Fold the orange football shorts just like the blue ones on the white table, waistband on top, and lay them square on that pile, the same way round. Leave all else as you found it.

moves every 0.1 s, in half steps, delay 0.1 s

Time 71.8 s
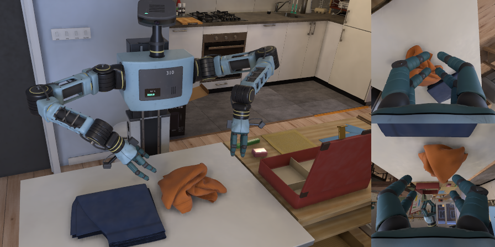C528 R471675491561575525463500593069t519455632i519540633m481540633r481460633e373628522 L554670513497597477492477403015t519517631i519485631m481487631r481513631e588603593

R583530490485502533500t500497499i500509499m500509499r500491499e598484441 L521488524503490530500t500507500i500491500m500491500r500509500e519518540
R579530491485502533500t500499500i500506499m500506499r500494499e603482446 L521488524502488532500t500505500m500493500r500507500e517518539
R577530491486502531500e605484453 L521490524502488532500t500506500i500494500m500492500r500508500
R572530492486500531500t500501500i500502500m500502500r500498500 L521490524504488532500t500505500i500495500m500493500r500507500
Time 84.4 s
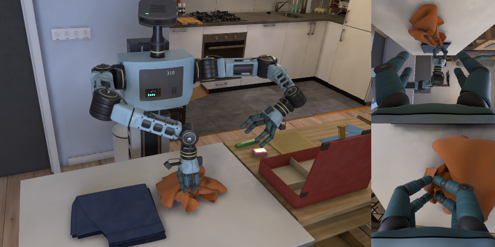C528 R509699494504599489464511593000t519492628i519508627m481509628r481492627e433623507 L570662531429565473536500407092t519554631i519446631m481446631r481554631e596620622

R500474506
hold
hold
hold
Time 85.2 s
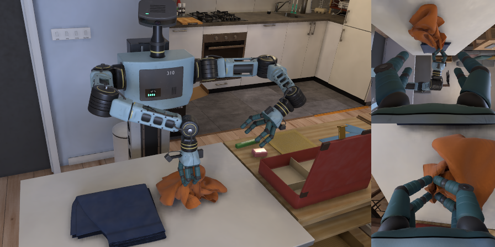C528 R509693495505599487464514592000t519492628i519508627m481509628r481492628e432620507 L570662531429565473536500407092t519554631i519446631m481446631r481554631e596620622

hold
hold
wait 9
R497478505496500499500e498480501
R498460510492500498500
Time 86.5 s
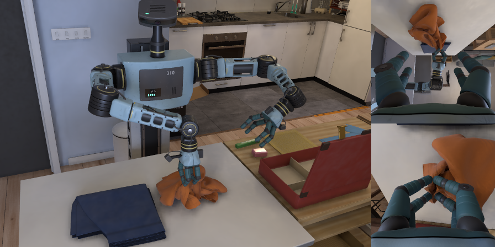C528 R509693495505599487464514592000t519492628i519508627m481509628r481492628e432620507 L570662531429565473536500407092t519554631i519446631m481446631r481554631e596620622

R497444514491500496500
R498440516491500496500
R497438514491500496500
R497438514490500498500
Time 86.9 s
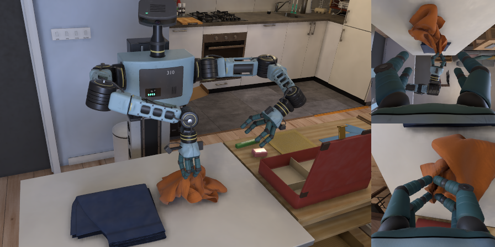C528 R509685497507598482464519591000t519492628i519508627m481509628r481492628e430615507 L570662531429565473536500407092t519554631i519446631m481446631r481554631e596620622

R498438514491500496500
R498438516491500496500
R496440515491502496500
R496438515490500498500e496464509
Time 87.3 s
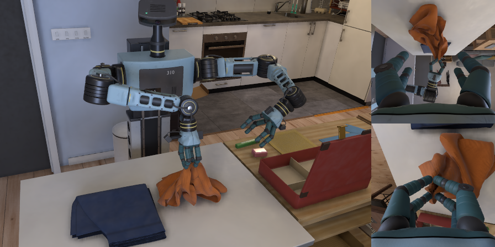C528 R509675499509597477465525590000t519492628i519508627m481509628r481492628e428610508 L570662531429565473536500407092t519554631i519446631m481446631r481554631e596620622

R496438515490500498500e496464509
R498438516490500498500e498466510
R498438516491500496500e496468509
R496438515491500496500e495468511
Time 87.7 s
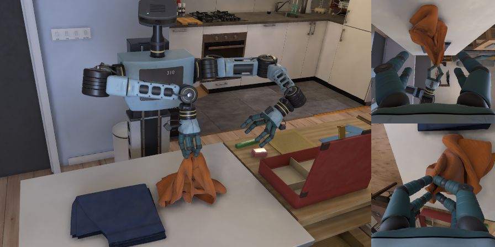C528 R509666501511595472465530589000t519492628i519507627m481509628r481492628e427604509 L570662531429565473536500407092t519554631i519446631m481446631r481554631e596620622

R496438515491500496500
R497438514491500496500
R497438514491500496500
R497438514490500498500
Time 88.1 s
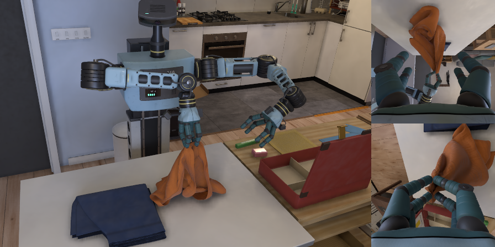C528 R509656503513593467466536587000t519492628i519507627m481509628r481492628e426599511 L570662531429565473536500407092t519554631i519446631m481446631r481554631e596620622

R496438515488500497500
R498438516488500497500
R498438516491500496500
R496438515491500496500
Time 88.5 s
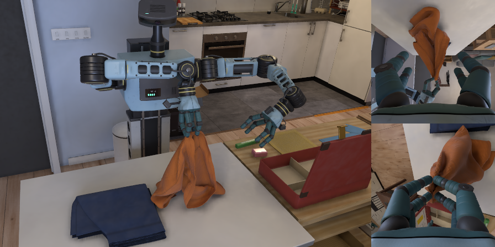C528 R509646505515591461467541585000t519492628i519507627m481508628r481492628e425595513 L570662531429565473536500407092t519554631i519446631m481446631r481554631e596620621

R496438515491500496500e498468516
R496438515491500496500
R496438515491500496500
R496438515491500496500
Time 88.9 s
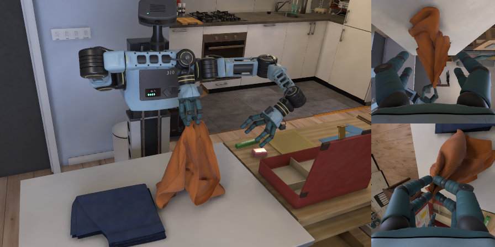C528 R509637507517589458468546583000t519492628i519507627m481508628r481492628e424590515 L570662531429565473536500407092t519554631i519446631m481446631r481554631e596620621

R496438515488500497500
R496438515488500497500
R498438516489500495500
R498438516491500496500
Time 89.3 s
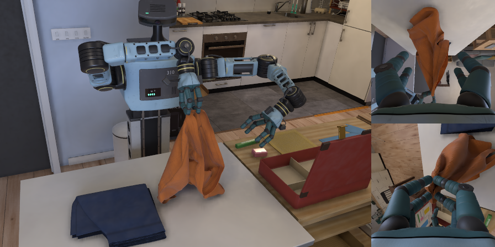C528 R509627509519586452469552580000t519492628i519507627m481508628r481492628e424586518 L570662531429565473536500407092t519554631i519446631m481446631r481554631e596620621

R496438515491500496500
R496438515491500496500e500472523
R496438515491502496500
R496438515491500496500
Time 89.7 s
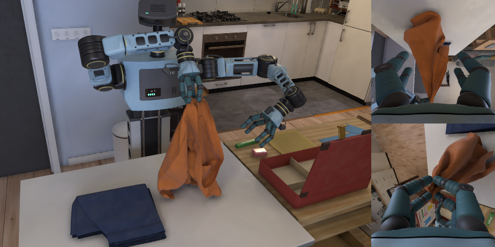C528 R509617511521583448470556577000t519492628i519507627m481508628r481492628e424582520 L570662531429565473536500407092t519554631i519446631m481446631r481554631e596620621

R496438515488500497500
R496438515488500497500
R496438515489500495500
R496438515491500496500
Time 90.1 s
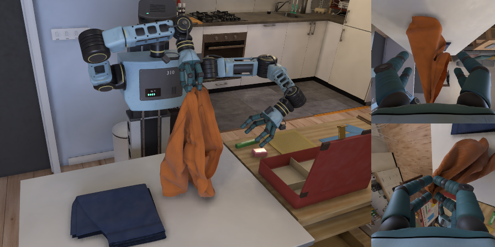C528 R509607513522579443471561574000t519492628i519507627m481508628r481492628e424578524 L570662531429565473536500407092t519554631i519446631m481446631r481554631e596620621

R496438515491500496500
R496438515489500495500
R496438515489500495500e504476526
R496438515489500495500e503476528
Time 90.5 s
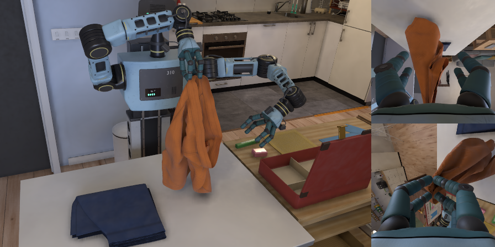C528 R509597515524576439472566570000t519492628i519507627m481508627r481492628e424575527 L570662531429565473536500407092t519554631i519446631m481446631r481554631e596620621

R496438515491500496500e503478528
R496442515491500496500
R495458511492500498500
R496476507
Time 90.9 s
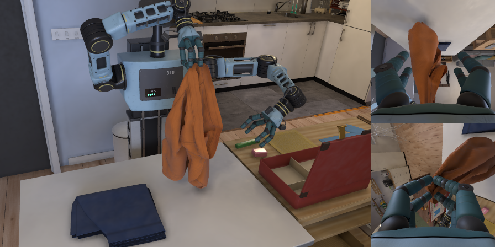C528 R509588517525572435474570567000t519492628i519507627m481508627r481492628e424572532 L570662531429565473536500407092t519554631i519446631m481446631r481554631e596620621

hold
hold
hold
hold
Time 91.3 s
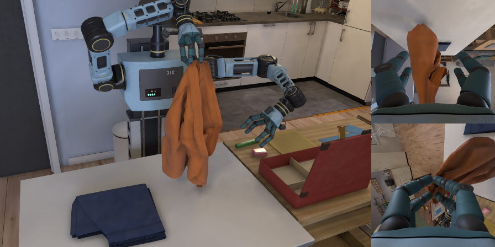C528 R509586518525571434474571566000t519492628i519507627m481508627r481492628e425571533 L570662531429565473536500407092t519554631i519446631m481446631r481554631e596620621

hold
hold
hold
hold
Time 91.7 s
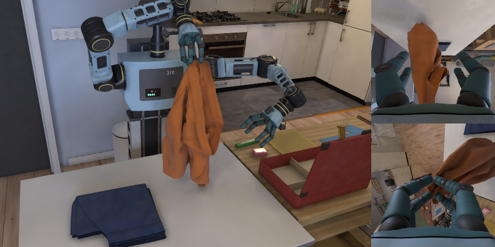C528 R509586518525571434474571566000t519492628i519507627m481508627r481492628e425571533 L570662531429565473536500407092t519554631i519446631m481446631r481554631e596620621

hold
hold
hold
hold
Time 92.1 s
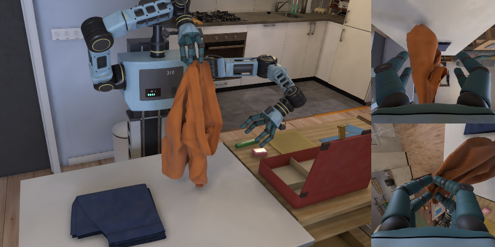C528 R509586518525571434474571566000t519492628i519507627m481508627r481492628e425571533 L570662531429565473536500407092t519554631i519446631m481446631r481554631e596620621

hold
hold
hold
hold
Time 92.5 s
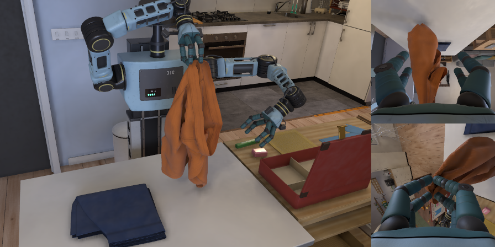C528 R509586518525571434474571566000t519492628i519507627m481508627r481492628e425571533 L570662531429565473536500407092t519554631i519446631m481446631r481554631e596620621

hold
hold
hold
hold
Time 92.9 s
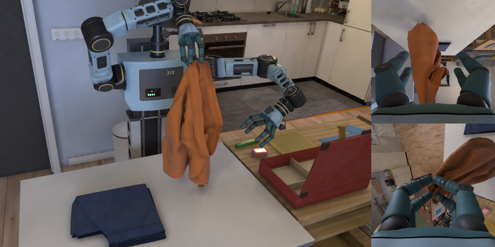C528 R509586518525571434474571566000t519492628i519507627m481508627r481492628e425571533 L570662531429565473536500407092t519554631i519446631m481446631r481554631e596620621

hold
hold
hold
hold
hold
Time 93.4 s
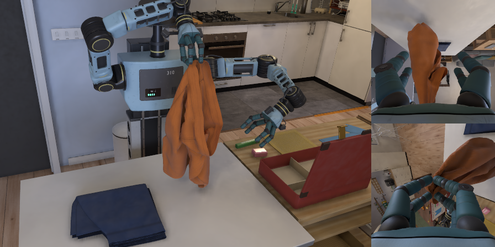C528 R509586518525571434474571566000t519492628i519507627m481508627r481492628e425571533 L570662531429565473536500407092t519554631i519446631m481446631r481554631e596620621

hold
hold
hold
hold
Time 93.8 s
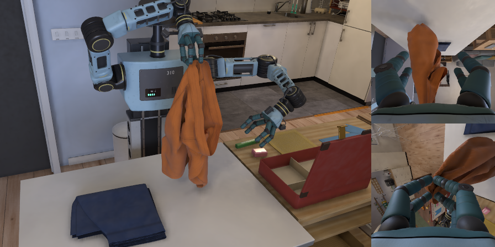C528 R509586518525571434474571566000t519492628i519507627m481508627r481492628e425571533 L570662531429565473536500407092t519554631i519446631m481446631r481554631e596620621

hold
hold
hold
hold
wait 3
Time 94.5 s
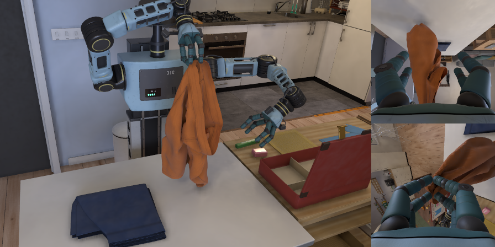C528 R509586518525571434474571566000t519492628i519507627m481508627r481492628e425571533 L570662531429565473536500407092t519554631i519446631m481446631r481554631e596620621

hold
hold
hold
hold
